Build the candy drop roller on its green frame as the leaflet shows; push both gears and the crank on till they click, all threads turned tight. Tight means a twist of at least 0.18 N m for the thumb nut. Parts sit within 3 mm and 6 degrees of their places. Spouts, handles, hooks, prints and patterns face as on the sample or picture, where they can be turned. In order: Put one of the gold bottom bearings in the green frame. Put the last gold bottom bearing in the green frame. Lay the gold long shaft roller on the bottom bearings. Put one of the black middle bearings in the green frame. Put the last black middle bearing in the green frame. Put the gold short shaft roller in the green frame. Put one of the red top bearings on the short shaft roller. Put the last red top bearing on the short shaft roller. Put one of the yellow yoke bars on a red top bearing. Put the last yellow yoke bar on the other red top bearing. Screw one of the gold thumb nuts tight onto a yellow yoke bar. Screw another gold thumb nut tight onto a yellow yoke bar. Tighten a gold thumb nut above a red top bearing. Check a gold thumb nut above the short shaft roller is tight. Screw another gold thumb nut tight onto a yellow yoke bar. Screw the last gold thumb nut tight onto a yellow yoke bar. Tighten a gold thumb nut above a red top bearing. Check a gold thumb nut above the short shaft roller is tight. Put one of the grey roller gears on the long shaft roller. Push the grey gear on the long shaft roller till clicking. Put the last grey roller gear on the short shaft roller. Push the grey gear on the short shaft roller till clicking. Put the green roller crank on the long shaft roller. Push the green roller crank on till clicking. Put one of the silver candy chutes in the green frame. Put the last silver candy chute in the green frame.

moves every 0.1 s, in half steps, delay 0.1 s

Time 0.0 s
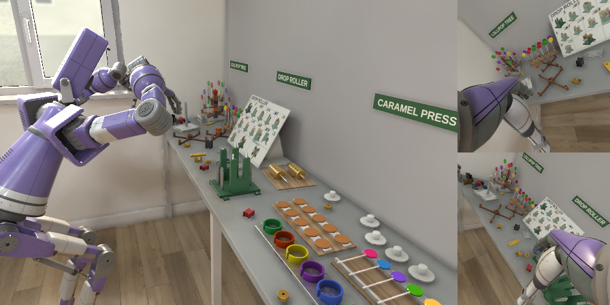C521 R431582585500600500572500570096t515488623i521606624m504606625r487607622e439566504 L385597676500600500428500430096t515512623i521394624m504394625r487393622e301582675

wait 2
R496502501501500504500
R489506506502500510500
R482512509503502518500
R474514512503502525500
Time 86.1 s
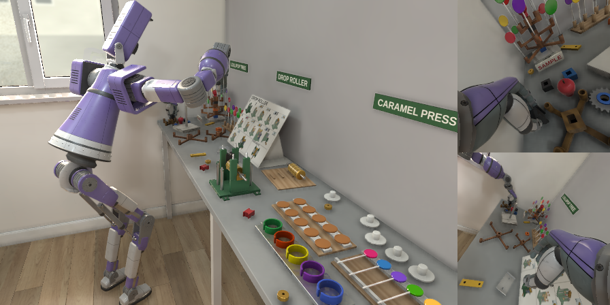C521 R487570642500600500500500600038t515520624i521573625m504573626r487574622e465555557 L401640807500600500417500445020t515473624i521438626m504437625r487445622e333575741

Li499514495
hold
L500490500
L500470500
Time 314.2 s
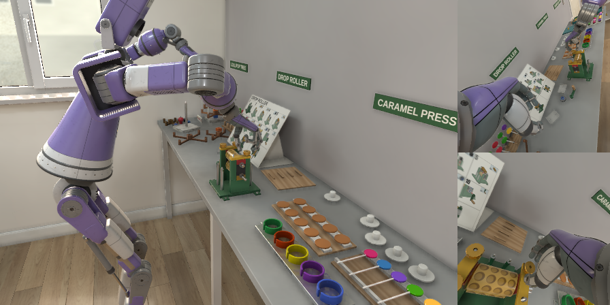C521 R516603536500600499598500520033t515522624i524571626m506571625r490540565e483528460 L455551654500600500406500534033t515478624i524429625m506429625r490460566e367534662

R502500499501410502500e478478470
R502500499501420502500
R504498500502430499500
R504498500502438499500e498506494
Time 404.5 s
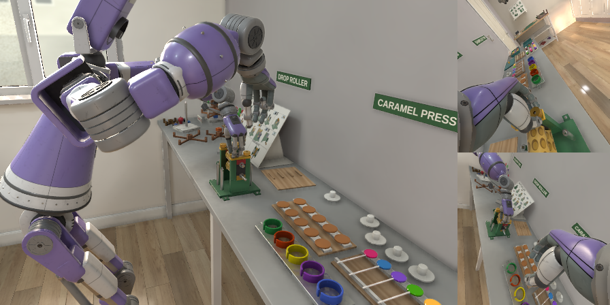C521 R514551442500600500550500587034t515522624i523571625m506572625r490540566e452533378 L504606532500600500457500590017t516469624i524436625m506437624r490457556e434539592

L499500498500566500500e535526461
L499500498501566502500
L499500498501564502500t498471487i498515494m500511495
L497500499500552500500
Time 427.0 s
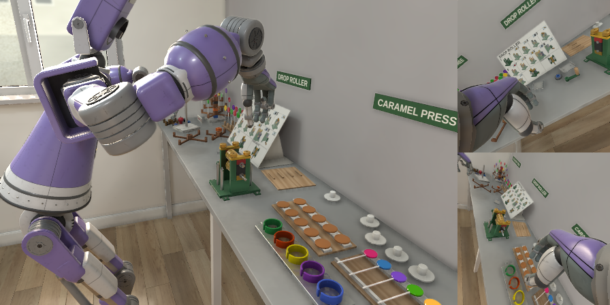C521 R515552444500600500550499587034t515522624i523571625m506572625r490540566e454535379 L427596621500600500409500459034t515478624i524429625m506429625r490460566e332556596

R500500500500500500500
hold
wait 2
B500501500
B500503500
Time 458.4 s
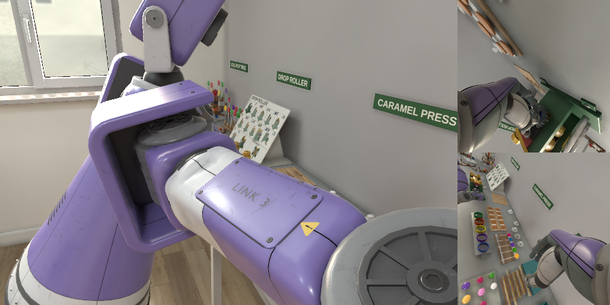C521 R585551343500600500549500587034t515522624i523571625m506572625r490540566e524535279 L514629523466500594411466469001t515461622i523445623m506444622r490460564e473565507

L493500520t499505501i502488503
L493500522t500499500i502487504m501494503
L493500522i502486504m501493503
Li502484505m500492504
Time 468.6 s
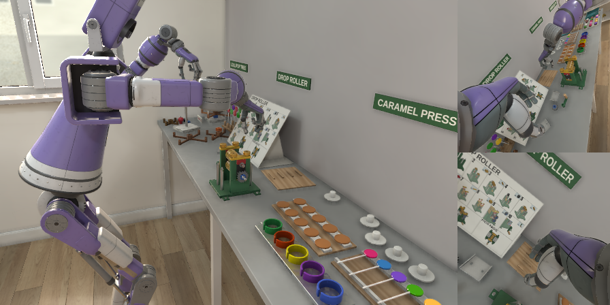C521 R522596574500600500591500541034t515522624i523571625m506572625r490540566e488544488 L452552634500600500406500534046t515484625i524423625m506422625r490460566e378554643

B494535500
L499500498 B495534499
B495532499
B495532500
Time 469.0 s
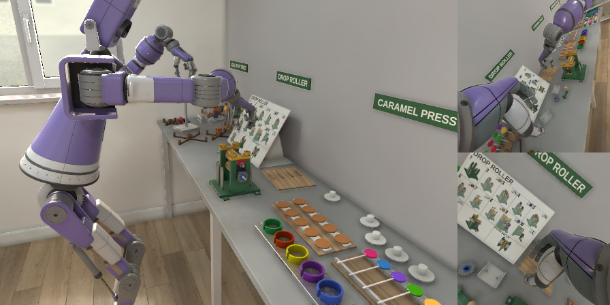C521 R515596587500600500591500541034t515522624i523571625m506572625r490540566e481544501 L445552646500600500406500534046t515484625i524423625m506422625r490460566e371555655

B495530500
B495529500
B495527500
B496525500
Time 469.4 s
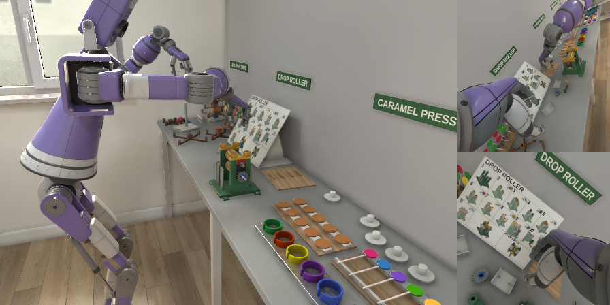C521 R509596598500600500591500541034t515522624i523571625m506572625r490540566e475544512 L439552658500600500406500534046t515484625i524423625m506422625r490460566e365555667

B497523500
B497522499
B496521499
B496519500
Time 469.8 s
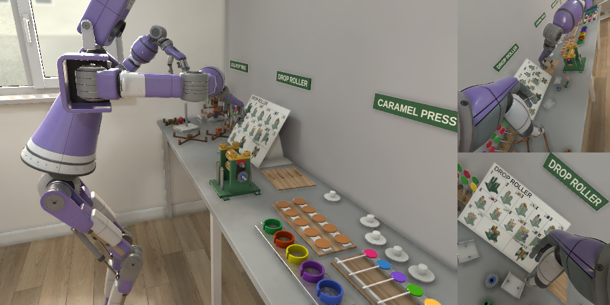C521 R504596606500600500591500540034t515522624i523571625m506572625r490540566e470544521 L435552666500600500406500534046t515484625i524423625m506422625r490460566e360555675

B497517500
B498515500
B498513500
B498511500
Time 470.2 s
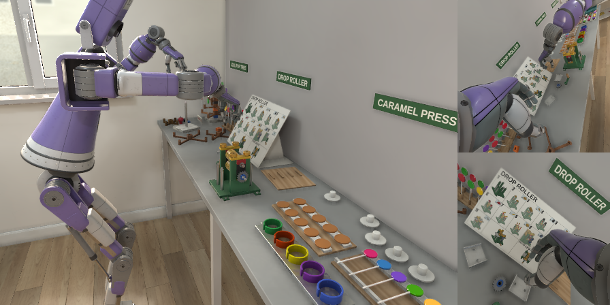C521 R501596612500600500591500540034t515522624i523571625m506572625r490540566e466544527 L431552672500600501406500534046t515484625i524423625m506422625r490460566e357555682

B499509500
B499507500
B499505500
B499504500
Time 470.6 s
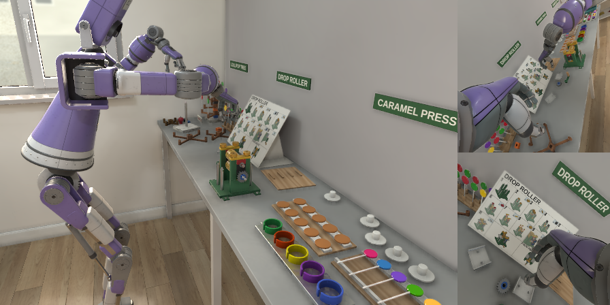C521 R499596616500600500591500540034t515522624i523571625m506572625r490540566e464544531 L429552676500600500406500534046t515484625i524423625m506422625r490460566e355555685

hold
hold
hold
hold
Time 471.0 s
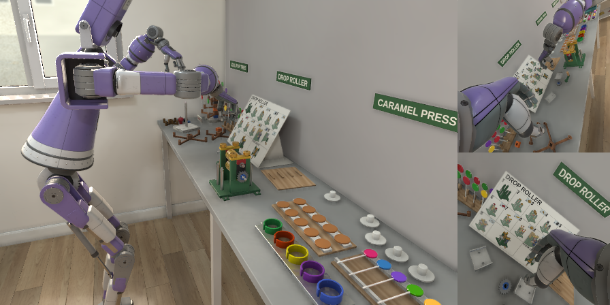C521 R498596617500600500591500540034t515522624i523571625m506572625r490540566e464544532 L429552677500600500406500534046t515484625i524423625m506422625r490460566e354555686

R500518500t500494500i500506500m500506501
R499540498t500488500i500512500m500511501
R499568498t500488500i500511500m500511500
R500590496i500507500
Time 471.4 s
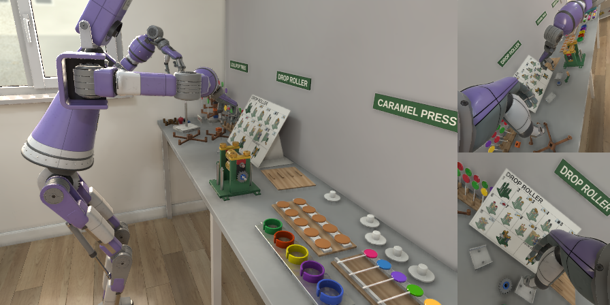C521 R498600617500600500591500540045t515517625i523577625m506578626r490540566e464546532 L429552677500600501406500534046t515484625i524423625m506422625r490460566e354555686

R499606496e491552505
R499614496e488554507
R499606496e486552509
R499596496e485550510
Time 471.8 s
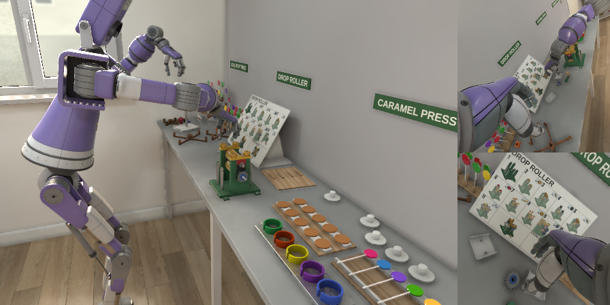C521 R498620616500600500591500540060t515509624i523584625m506584625r490540566e462556533 L429552677500600501406500534046t515484625i524423625m506422625r490460566e354555686

R499572498e486538509
R500546500
R500522500
R500508500
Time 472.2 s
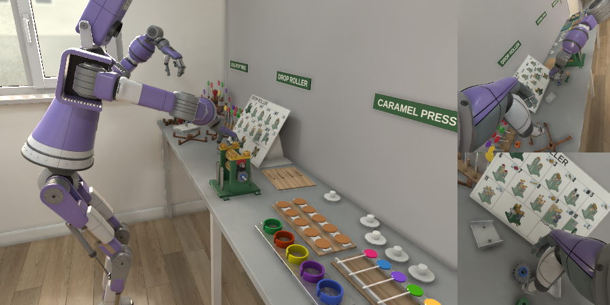C521 R498636616500600500591500540060t515509624i523584625m506584625r490540566e459564535 L429552677500600501406500534046t515484625i524423625m506422625r490460566e354555686

hold
hold
R500520500
R498542501501500502500
R498550501
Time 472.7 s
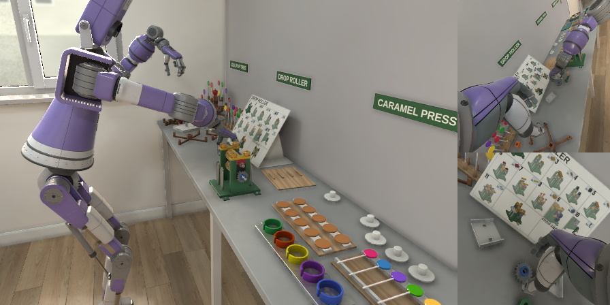C521 R498638616500600500591500540060t515509624i523584625m506584625r490540566e459566535 L429552677500600501406500534046t515484625i524423625m506422625r490460566e354554686

R501538502
R500522500
hold
R500500500
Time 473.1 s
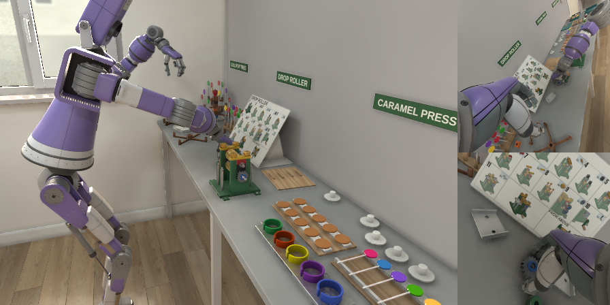C521 R498646616499600500591501540060t515509624i523584625m506584625r490540566e456570537 L429552677500600501406500534046t515484625i524423625m506422625r490460566e354555686

hold
Rt500504500i500497500m500497500
Rt500507500i500495500m500495500
hold
Rt500505500i500495500m500495500
Rt500504500i500495500m500495500
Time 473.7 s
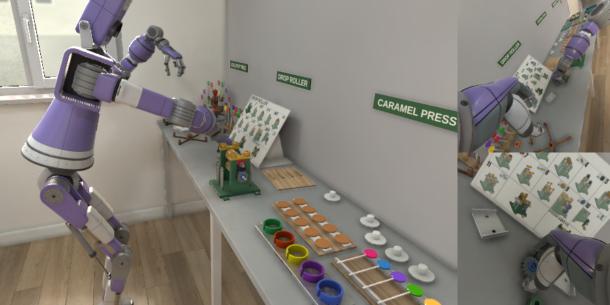C521 R498646616500600500591500540050t515515624i523580625m506580625r490540566e456570537 L429552677500600501406500534046t515484625i524423625m506422625r490460566e354555686

Rt500504500i500495500m500495500
Rt500504500i500495500m500495500
Rt500504500i500495500m500495500
Rt500499500i500499500m500498500
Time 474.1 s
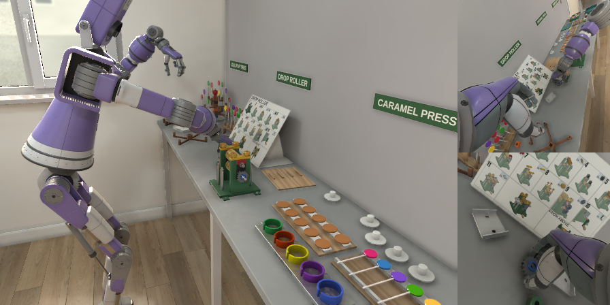C521 R498646616500600500591500540040t515519625i523574626m506574625r490540566e456570537 L429552677500600501406500534046t515484625i524423625m506422625r490460566e354555686

Rt501514497i499493498m500494498r500500499
Rt503529492i499487497m500488496r500500497
Rt504540485i498481495m500483493
Rt504538486r500500497
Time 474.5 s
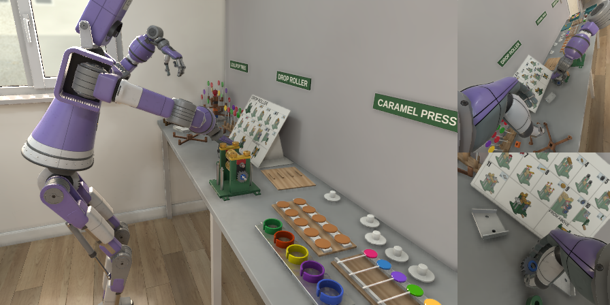C521 R498646616500600500591500540036t515521624i524572625m506572625r490540564e456570537 L429552677500600501406500534046t515484625i524423625m506422625r490460566e354555686

Rt504538485i498479494m499481493r500500497
Rt504538486
Rr500500497
hold
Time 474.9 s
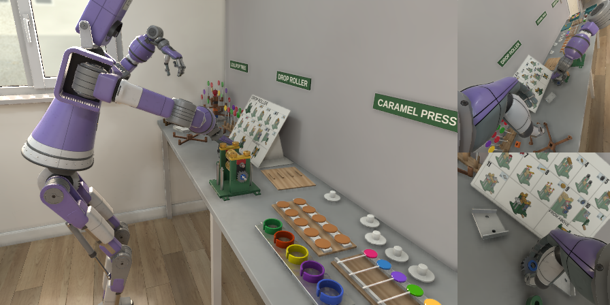C521 R498646616500600500591500540035t515522624i524572625m506572625r490540560e456570537 L429552677500600501406500534046t515484625i524423625m506422625r490460566e354555686

R500496500r500501497
R500480500
R502458499e515474488
R502432493503500501500t505538485r500501499e521460475
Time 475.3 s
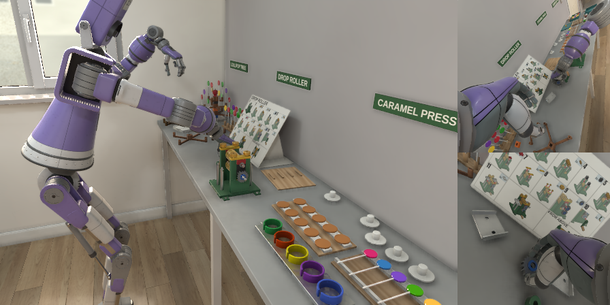C521 R498644616500600500591500540035t515522624i524572625m506572625r490541557e457570537 L429552677500600501406500534046t515484625i524423625m506422625r490460566e354555686

R503418484506502504500e524454461
R509404467511504511500
R512404446517506517500i497479494r500501499
R518400429523508521500
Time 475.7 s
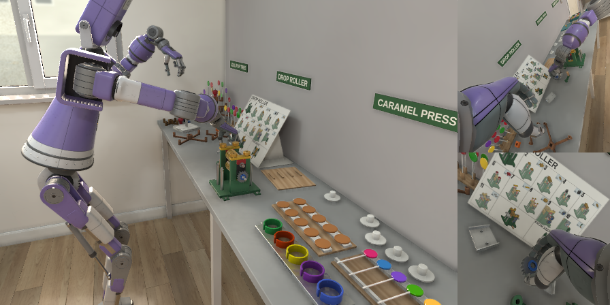C521 R499627611495600506592502539035t515522624i524572625m506572625r490542556e461561529 L429552677500600500406500534046t515484625i524423625m506422625r490460566e354554686

R517404421526510524500e507460388
R520402416527510526500e499460389
R519400414529510526500e489462391
R519402414531510525500
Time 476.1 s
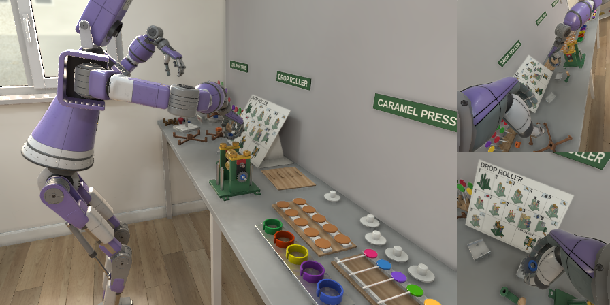C521 R502607596480595524594511534035t515522624i524572625m506572625r490543556e463553507 L429552677500600500406500534046t515484625i524423625m506422625r490460566e354555686

R519398414530510523500
R519402414530510523500
R519402414530510523500
R518404416532508522500
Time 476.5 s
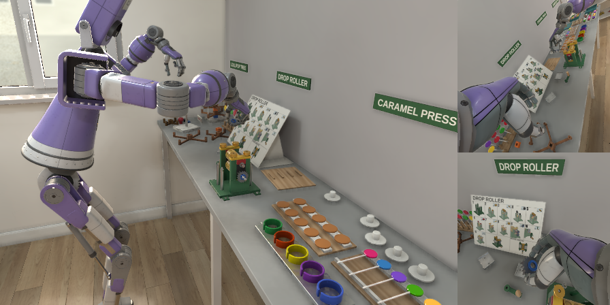C521 R505586579469583545594519530035t515522624i524572625m506572625r490543556e458548487 L429552677500600500406500534046t515484625i524423625m506422625r490460566e354554686

R517406415532508522500
R519408409534510522500
R518420406536512523500e462490444
R521446392543514524500e457500441
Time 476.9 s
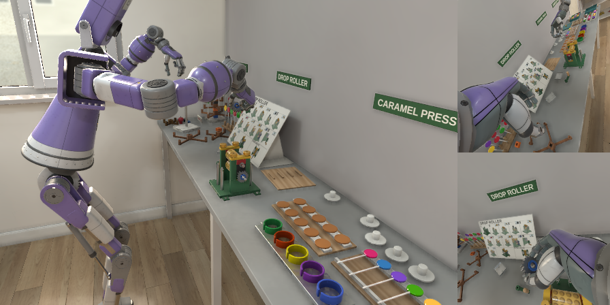C521 R508567562461565565592526529035t515522624i524572625m506572625r490543555e451545474 L429552677500600500406500534046t515484625i524423625m506422625r490460566e354554686

R521482385546514526500e451516444
R521536390543512524500e455532455
R519574403540510521500e463540469
R515604422534508517500e475546486
